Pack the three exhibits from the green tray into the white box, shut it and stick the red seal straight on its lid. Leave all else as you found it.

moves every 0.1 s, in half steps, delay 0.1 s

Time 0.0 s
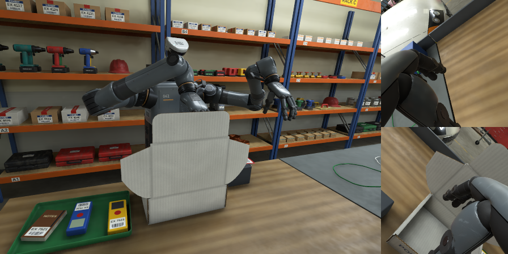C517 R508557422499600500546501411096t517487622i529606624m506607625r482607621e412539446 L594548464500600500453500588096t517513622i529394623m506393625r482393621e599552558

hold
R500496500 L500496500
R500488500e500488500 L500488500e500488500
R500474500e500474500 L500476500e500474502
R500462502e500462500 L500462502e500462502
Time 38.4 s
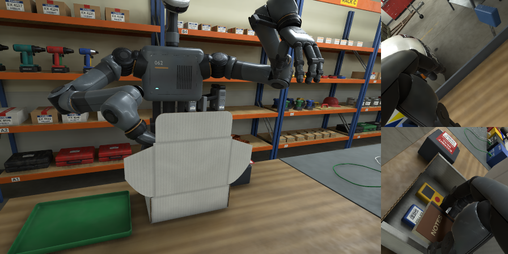C517 R480580396502600494595500532053t516511624i527580625m506580625r485577620e385537442 L568506394500600500479500598096t517513622i529394623m506393625r482393621e599510483

R605504540
R595504536498500498500
R572504527
R548504519
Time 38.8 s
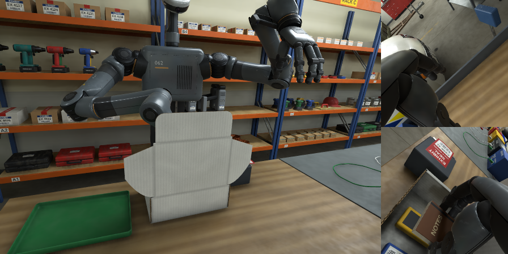C517 R501581404502600494595500532053t516511624i527580625m506580625r485577620e398541436 L568506394500600500479500598096t517513622i529394623m506393625r482393621e599510483

R523502510
R508500505
hold
hold
R502518496
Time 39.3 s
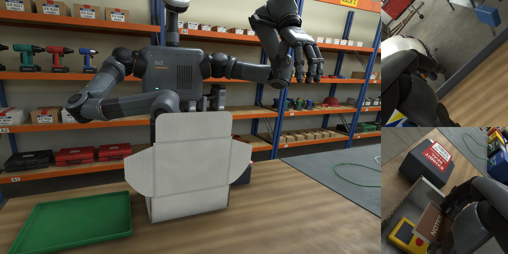C517 R506581406502600493595500532053t516511624i527580625m506580625r485577620e403542435 L568506394500600500479500598096t517513622i529394623m506393625r482393621e599510483

R507540495
R506558497
R504564500500502500500
R500558500t502519497i499488498m500493498r500499501
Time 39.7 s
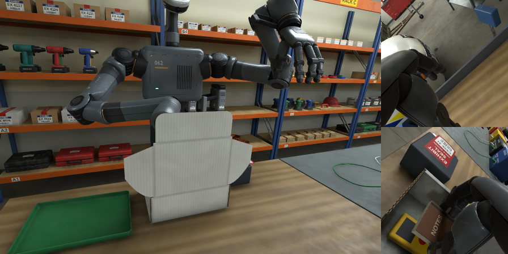C517 R507589405502600493595500532053t516511624i527580625m506580625r485577620e405545436 L568506394500600500479500598096t517513622i529394623m506393625r482393621e599510483

R498546500500500500500
R500536500
R500528502t502515499i499491499m500495499
Rt501505500i500497500m500498500
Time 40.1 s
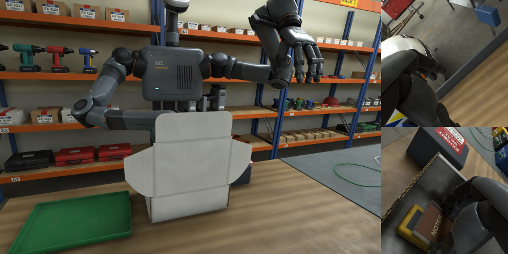C517 R507599405502600494595500532053t516510623i527580625m506580624r485577621e406548438 L568506394500600500479500598096t517513622i529394623m506393625r482393621e599510483

R498506500t499500500i500501500m500501500r500501500
R498506500t500499500i500502500m500502500
Rt500499500i500502500m500503500r500502500
Rt500498500i500503500m500503500r500502500
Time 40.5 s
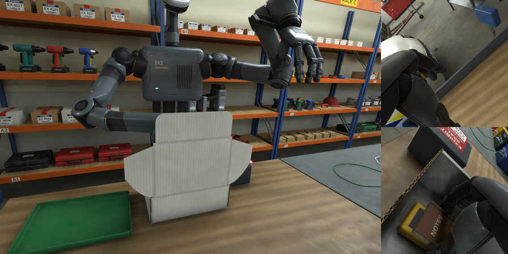C517 R507601405503600493595500532056t516508623i527581625m506581624r485579621e406548439 L568505394500600500479500598096t517513622i529394623m506393625r482393621e599510483

Rt500496500i500504500m500505500r500504500
hold
Rt500499500i500503500r499506500
Rt500501500
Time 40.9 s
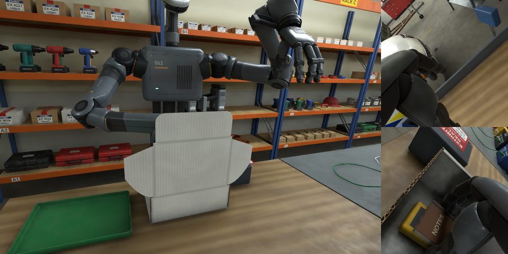C517 R507601405502600494595500532063t516505624i527585625m506585624r484582621e406548439 L568506394500600500479500598096t517513622i529394623m506393625r482393621e599510483

Rt501502500
hold
hold
R500480500t500501500
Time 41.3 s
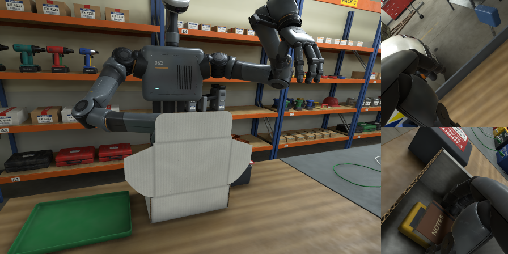C517 R507601405502600494595500532063t517506624i527586625m506586624r484587621e406548439 L568506394500600500479500598096t517513622i529394623m506393625r482393621e599510483

R500460500
R500444500
R500436500t500503500i500498500m500497500r500497500
R500424500t500505500i500495500m500495500r500495500
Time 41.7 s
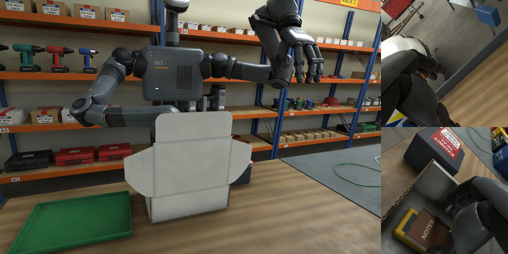C517 R507592405502600493595500532063t517507623i527586625m506586624r484587621e405546438 L568506394500600500479500598096t517513622i529394623m506393625r482393621e599510483

R498420502t500505500
R493434505t500505500i500495500m500495500r500495500
R489458511t500504500i500495500m500495500r500495500
R489480509t500504500
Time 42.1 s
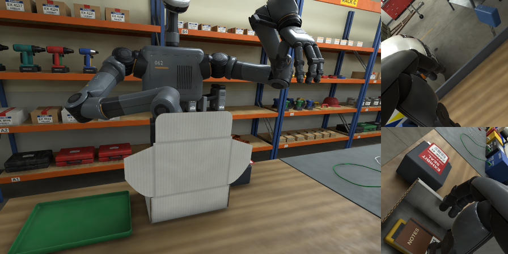C517 R506578406502600493595500532052t517512624i527581625m506580624r484581621e403542435 L568506394500600500479500598096t517513622i529394623m506393625r482393621e599510483

Rt500502500i500498500m500499500
Rt500508500i500496500m500498500
Rt500501500i500499500m500500501
Rt500506500i500496500m500498500 B499500500
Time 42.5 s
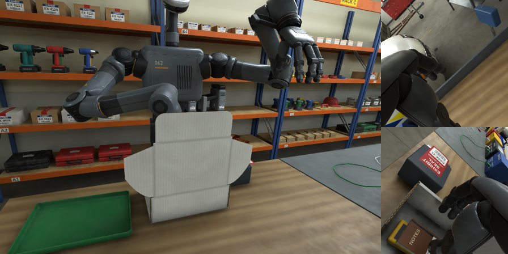C517 R505576407502600494595500532043t517517624i526577625m506577624r485578621e402541435 L568506394500600500479500598096t517513622i529394623m506393625r482393621e599510483

Rt500498500i500501500m500501500 B490500500
B476500500
Rm500501500 B462500500
B458500499
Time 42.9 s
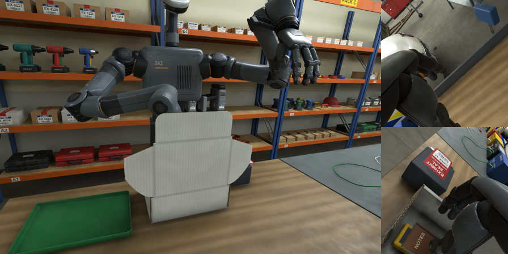C517 R504577412502600494595500532043t517517624i526576625m506578625r485578621e401541439 L567507399500600501479499598096t517513622i529394623m506393625r482393621e598510488

Ri500501500 B462500499
B476500499
hold
hold
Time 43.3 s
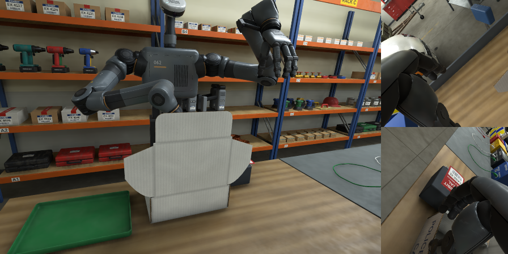C517 R501575429502600492595500532045t517516624i526577625m506578625r485578621e398541454 L563504417500600498480502598096t517513622i529394623m506393625r482393621e595510503

R503508486
hold
hold
hold
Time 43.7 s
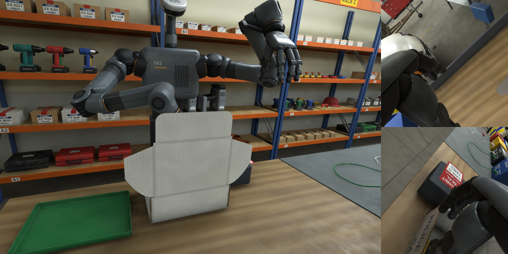C517 R501577426502600494595500531045t517516624i526577625m506578625r485578621e398541454 L564506412500600500480500598096t517513622i529394623m506393625r482393621e595510502

hold
hold
hold
hold
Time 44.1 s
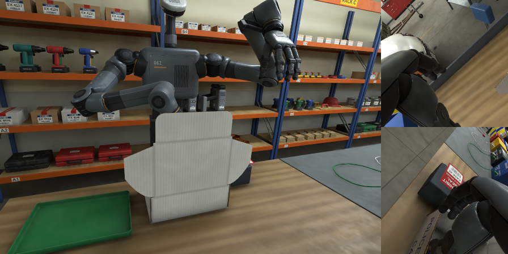C517 R501576426502600494595500532045t517516624i526577625m506578625r485578621e398541454 L564506413500600500480500598096t517513622i529394623m506393625r482393621e595510503

R497480490498504500500t500505500i500495500m500495500r500495500 L488518497498500502500t500496501i500504501m500505500r500505500
R497460474498512502500 L477542484497498508500t500490502i499510501m500511500r501511500
R494444459498528504500t500505500i499495500m500495500r500495500 L469570469494494521500t500489501i499511501m500512500r501512500
R493436453496544504500t500502500i500498500m500499500r500497500 L464588458488492535500t500488501i499512500m500512500r501512500
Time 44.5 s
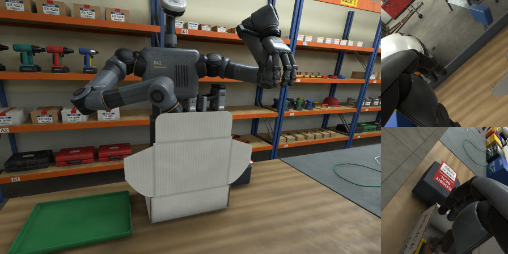C517 R501571423501600492597501525037t517520624i526573625m506574625r485574621e398540453 L560511411496600498478501598089t517507623i528401625m506400625r483400621e595513502

R492434455494554501500t500508498i500496499m500498499 L460600456487490547500t500488500i499512500m500512500r501512500
R493440465492558499500t500501500i500498500m500499500 L458600458487488551500t500488500i499512500m500512500r501512500
R493444469492558495500t500507499i500495499m500497500 L458596460490490541500t500488500i499512500m500512500r501512500
R491448471491558493500t500497501i500501501m500499501 L458588460493494529500t500489500i499511500m500512500r501511500
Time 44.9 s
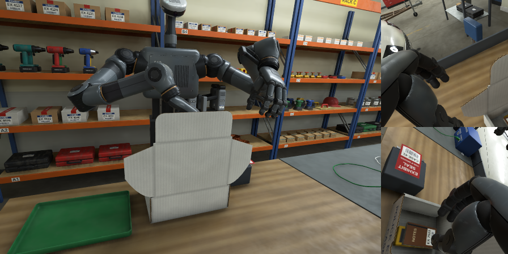C517 R499557413496599489599502485030t517525623i526570624m506572624r485572621e397536451 L551533401464592488471501596061t517492624i527416625m506415625r484415621e591529506

R491452471491558489500i500501500 L465570466496496516500t500491500i500505500m500505500r500505500
R493456471491558487500 L474548477t500498500i500504500m500505500r500505500
R493454473489556485500i500501500 L487524489t500498500r500502500
R492454475488554481500 Li500503500m500502500
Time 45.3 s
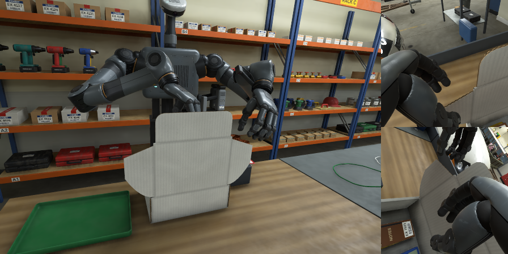C517 R497547406499599483583492445031t517523624i526570625m506571625r485572621e398536451 L544546394455588486469500595044t517484624i526424625m506423625r485423621e585539505

R493454471486554479500 Lt500491498i499506499m500503499
R491452465484552476500 Lt500499500i500501500m500501500
R492448457482550474500 L500500500t499500500i500499500m500499500
R491446449483548472500 Lm500499500
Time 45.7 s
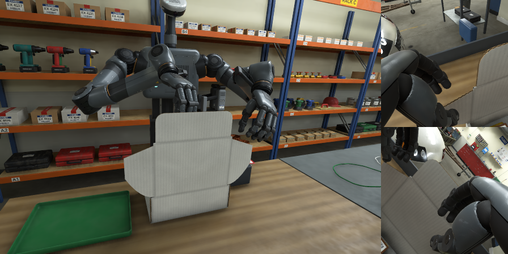C517 R496536399507596472553473420032t517522624i526571625m506571625r485572621e401538451 L544546394456588485468500595036t517480623i526427624m506426624r485424621e585539505

R492444437486534479500 Lt500501500m500499500
R495444429491520487500
R496456439497510494500
R498474456498502498500
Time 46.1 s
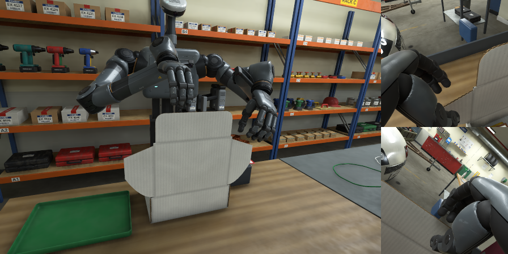C517 R495524385513592462529460413032t517522624i526571625m506571625r485572621e407537449 L544547394456588485468500595040t517481623i526425625m506425624r485424621e585539505

R500488478
R501496494
hold
hold
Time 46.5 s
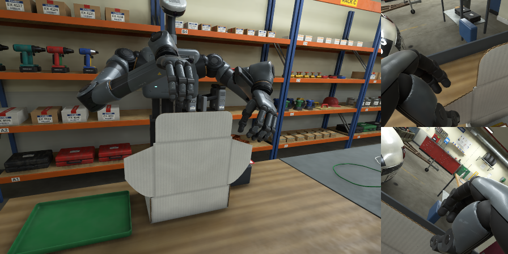C517 R495522380513591462529460413032t517522624i526571625m506571625r485572621e408534447 L544547394456588485468500595040t517481623i526425625m506425624r485424621e585539505

R500514496t500503500i500497500m500496500r500497500
R501528490498500500500i500498500m500498500r500495500
R501532490t500509498i500495499m500497499
R502530496t500503500i500497500m500498500
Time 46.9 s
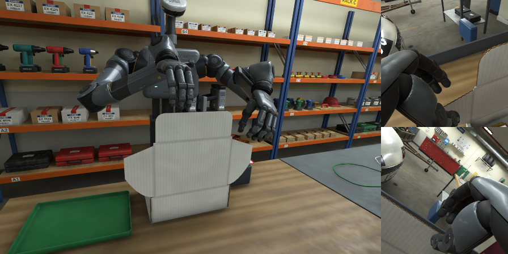C517 R495526379513591461529459414027t517525624i526569625m506568625r486568621e408536447 L544547394456588485468500595040t517481623i526425625m506425624r485424621e585539505

R500526498t500506499i500496499m500497499
R500526500t500498501i500499500m500499500
R500526500t500503499i500498499m500498499
R500522500t501508498i500495499m500497499
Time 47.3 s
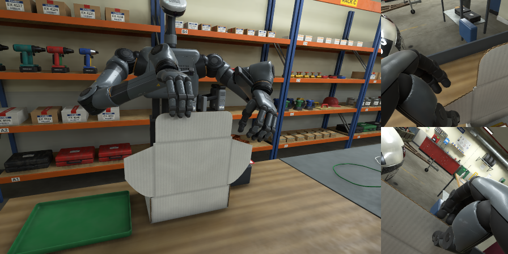C517 R496531379513591461529459414020t517529623i525565624m506566624r486567621e407538449 L544547394456588485468500595040t517481623i526425625m506425624r485424621e585539505

R500514500t500499500i500501500m500500501
Ri500502501m500501501
hold
Rt500499501i500500501m500497500r500497500
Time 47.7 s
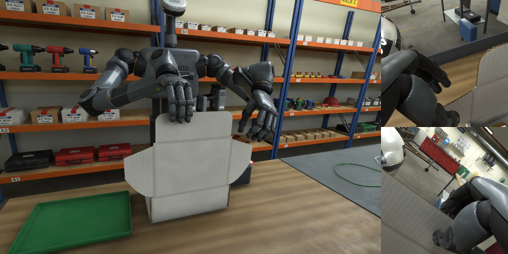C517 R496534379513591461529459414019t517530623i525565624m506566625r486567621e407540450 L544547394456588485468500595040t517481623i526425625m506425624r485424621e585539505

Rt500503501i500496501m500494500r501494500
Ri500495500
Rt500505500i499494500m500494500r501494500
Rt500505500i499493500m500494500r501494500
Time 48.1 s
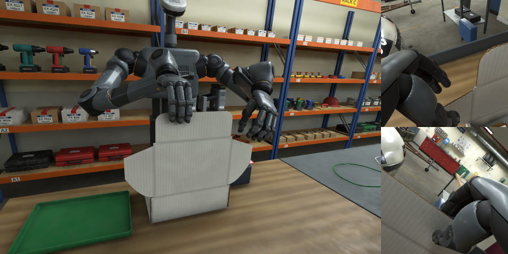C517 R496534379513591461529459414014t517531624i525562625m506560625r486561621e407540450 L544547394456588485468500595040t517481623i526425625m506425624r485424621e585539505

Rt500505500i499494500m500494500r501494500
Rt500505500i499493500m500494500r501494500
Rt500505500i499494500m500495500r500494499
Rt500504499i500497499m500499499r500498499
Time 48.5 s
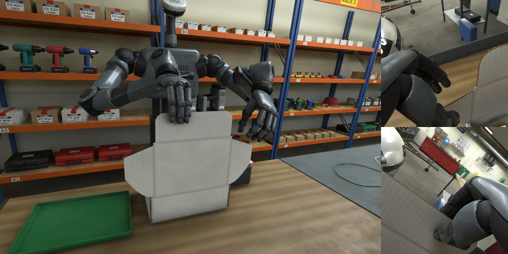C517 R496534379513591461529459414002t517536624i524555625m506554625r487555622e407540450 L544547394456588485468500595040t517481623i526425625m506425624r485424621e585539505

Rt501512496i500494497m500498498r500497499
Rt502520492i499489494m500497497r500497499
Rt503522491i499489494m500496497r500498499
Rt503521492i499490496m500493497r500496498
